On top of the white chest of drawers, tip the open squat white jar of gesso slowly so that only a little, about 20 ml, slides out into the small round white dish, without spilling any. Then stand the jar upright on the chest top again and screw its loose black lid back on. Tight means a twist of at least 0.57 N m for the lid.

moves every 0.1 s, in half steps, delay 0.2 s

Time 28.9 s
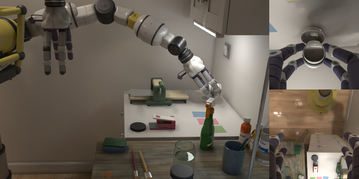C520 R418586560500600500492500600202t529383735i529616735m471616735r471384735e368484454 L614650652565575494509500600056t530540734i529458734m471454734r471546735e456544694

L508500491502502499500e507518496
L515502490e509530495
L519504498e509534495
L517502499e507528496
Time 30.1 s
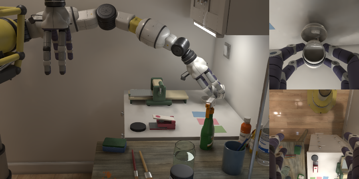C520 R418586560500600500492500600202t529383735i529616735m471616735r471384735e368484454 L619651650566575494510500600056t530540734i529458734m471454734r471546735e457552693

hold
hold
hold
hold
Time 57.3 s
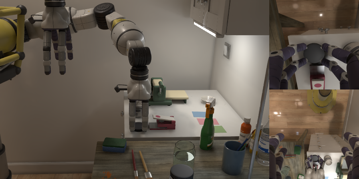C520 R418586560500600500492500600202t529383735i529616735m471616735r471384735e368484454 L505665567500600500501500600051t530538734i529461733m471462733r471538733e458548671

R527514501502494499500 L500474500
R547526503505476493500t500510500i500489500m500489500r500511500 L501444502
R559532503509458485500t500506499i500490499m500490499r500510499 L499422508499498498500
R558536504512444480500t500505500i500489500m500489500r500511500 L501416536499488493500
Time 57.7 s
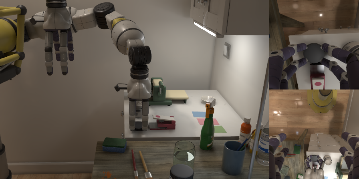C520 R422588560501600501488500599185t529395735i529605735m471605735r471395735e371488454 L505661567500600500501500600051t530538734i529461733m471462733r471538733e457546671

R548532505511440475500t500506500i500489500m500489500r500511500 L500430565498476488500
R532524504509450477500t500507500i500488500m500488500r500512500 L502458571497474490500
R519514505506462479500t500508500i500489500m500489500r500511500 L501482561497480497500e486470558
R517512502504470483500t500508500i500489500m500489500r500511500 L502496553498484501500e479446528
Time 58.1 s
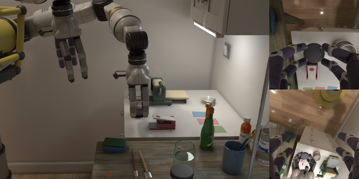C520 R433595561512599510449497586164t529402735i529592735m471592735r471408735e376499445 L506646576508600499489502599051t530538734i529461733m471462733r471538733e454534685

R517512502503470485500t500509500i500488500m500488500r500512500 L502496553498484501500e463402502
R518516503503462482500t500509500i500488500m500488500r500512500 L508488569496486508500e467424522
R524522504503448472500t500509500i500495500m500495500r500505500 L511486592491492523500e485492570
R532530507500440466500t500509500i500496500m500496500r500504500 L515492594487502534500e507558590
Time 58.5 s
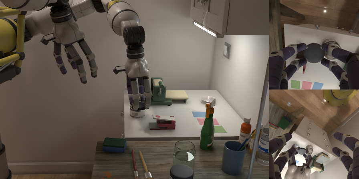C520 R437598562520597517429502571138t529414735i529577735m471577735r471423735e376504439 L506644588509600497477505597051t530538734i529461733m471462733r471538733e448520691

R533532509498440463500t500510500 L513500569487512537500e518584566
R532530507497440461500t500501500i500494500m500494500r500506500 L508504535489514530500
R529530504495440460500t500509500i500481499m500481499r500519499e494544458 L500510513494512521500
R532532507493442457500t500502500i500496500m500496500r500504500e494542458 L500512503498508510500
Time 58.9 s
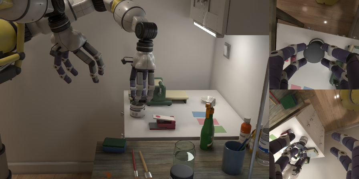C520 R445603565533590527409523533121t529425735i529572735m471572735r471428735e376514431 L508642604487598488479509597051t530538734i529462733m471462733r471538733e450532705

R530532509491446455500t500514499i500489499m500489499r500511499e495542463 L500508500
R528534508489446452500t500499500i500511500m500511500r500489500e496540470 L498502501503500500500
R529536507485446450500t500498500
R529536510484450449500
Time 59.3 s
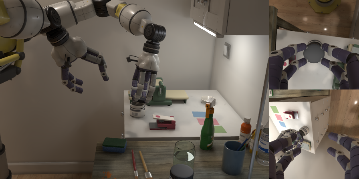C520 R452610567546580538415553491101t529434734i529560734m471560734r471440734e376522424 L507644605480597486483510598051t530538734i529461733m471462733r471538733e451535705

R527534511484454449500
R529536510481456446500e507554481
R528536508478458445500e509558482
R527538511477460444500e513570484
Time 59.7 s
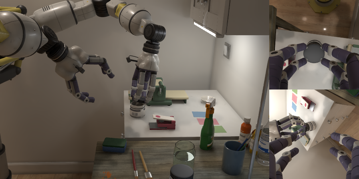C520 R459616570557567548451575455116t529429735i529571734m471571734r471429734e377532420 L507644605480597487482509598051t530538734i529461733m471462733r471538733e451535704

R527538511477462444500e513580484
R522532511479472453500e513574487
R515522506486484467500e509558492
R511514504491490476500e506544495
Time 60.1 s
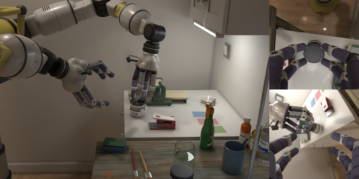C520 R465623573565551556499575433116t529429735i529571734m471571734r471429734e380545418 L507644605480597487482509598051t530538734i529461733m471462733r471538733e451535704

R510514502492490481500e503548495
R509514505492490481500e501572489
R509514505491490479500e495608478
R508512504493492479500e488634476 Lt500486496r500486497e500498500
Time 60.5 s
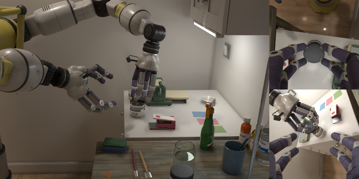C520 R467626574568544558518567428116t529429735i529571734m471571734r471429734e380555416 L507644605480597487483509598051t530538734i529461733m471462733r471538733e451535704

R510512502493492479500e482646481
R508514504493494479500e476652484
R510514502493494479500e471654493
R508512504493494479500e466654500
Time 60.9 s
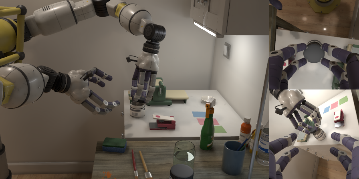C520 R469629575570539560532557425116t529429735i529571734m471571734r471429734e378581413 L507644605480597487482510598051t530538734i529461733m471462733r471538733e451535704

R508512504495492478500e460648505
R508514504495494478500e456642510
R508514504495494478500e451644520
R508514506492494478500e449648529
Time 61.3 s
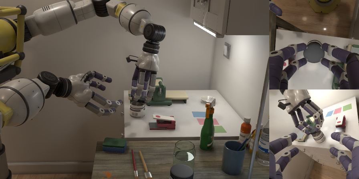C520 R471631576572534561544547423116t529429735i529571734m471571734r471429734e372607413 L507644605480597487482510598051t530538734i529461733m471462733r471538733e451535704

R509516505492496478500e448640535
R509516505494496477500e448630541
R509514505494496477500e446618542
R509516505494496477500e448608543
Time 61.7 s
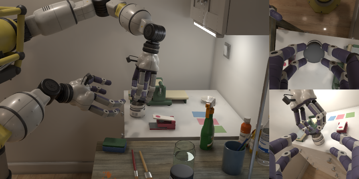C520 R473634577573528563553534423116t529429735i529571734m471571734r471429734e363632419 L507644605480597487482510598051t530538734i529461733m471462733r471538733e451535704

R515522511492498475500e443612557
R520534515490498472500e438622572
R523538515489498471500e437618578
R523542515487498472500e442600574
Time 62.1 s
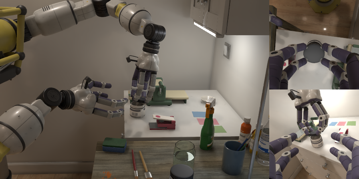C520 R476637579574521564561518423116t529429735i529571734m471571734r471429734e353653429 L507644605480597487482510598051t530538734i529461733m471462733r471538733e451535704

R526552522492498478500e448590582
R533564530497500487500e454586592
R529564528e462574589
R517544520e468556571
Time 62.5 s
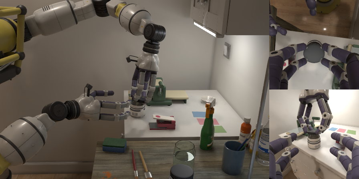C520 R482647583574513565566500425116t529429735i529571734m471571734r471429734e344669443 L507644605480597487482510598051t530538734i529461733m471462733r471538733e451535704

R506520511e476536546
R501508504e486520527
Re495508512
hold
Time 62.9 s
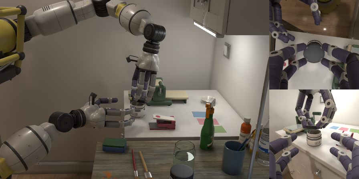C520 R485655586575512565565500424116t529429735i529571734m471571734r471429734e340676452 L507644605480597487483510598051t530538734i529461733m471462733r471538733e451535704

Lt499486495i501516496m501516496r501486496
L499506498i501516496m501516496r501486496
L495514497i501516496m501516496r501486497
L492516494i501517496m501517496r501486497
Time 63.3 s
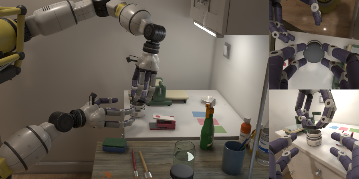C520 R485655586575512565565500424116t529429735i529571734m471571734r471429734e340677453 L507644605480597487482509598050t530537734i529461734m471462733r471538733e451535704

L492510494i501517496m501517496r501487497
L492502494i501517495m501517495r501487496
L492500496500500497500i501517495m501518495r501487496
L491502495505500491500i501517495m501518495r501487496
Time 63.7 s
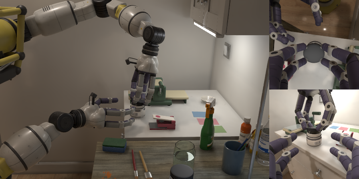C520 R485655586575512565565500424116t529429735i529571734m471571734r471429734e340677453 L506647604480597487482509598051t530537734i529461734m471461734r471537734e451535704

L491504495510500484500i501517495m501518495r501487496
R500500500 L489506493513500481500i501517495m501518495r501487496
L492508494515500477500i501517495m501518495r501487496
L493508495513500481500i501517496m501518495r501487497
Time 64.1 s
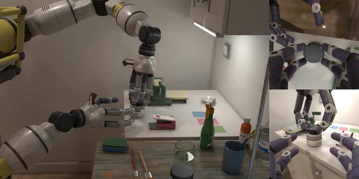C520 R485655586575512565565500424116t529429735i529571734m471571734r471429734e340677453 L504647603488599492483506598050t530537734i529461734m471461734r471537733e450530702

L495506497508500488500i501517495m501518495r501487497
L497506500503500495500i501517495m501518495r502487497
Li502517495m502517495r502487496
L500502500t499487496i502517495m502517495r502487496
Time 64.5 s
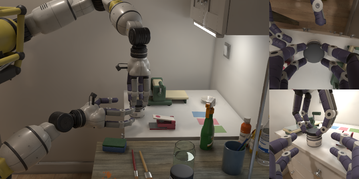C520 R485655586575512565565500424116t529429735i529571734m471571734r471429734e340677453 L504649602500600500483500599050t530537733i529461734m471461734r471537734e449525699

L500504500i502517495m502517495r502487496
Li502517495m502517495r502487496
Li502516496m502517495r502487497
Li502516496m502517495r502487497
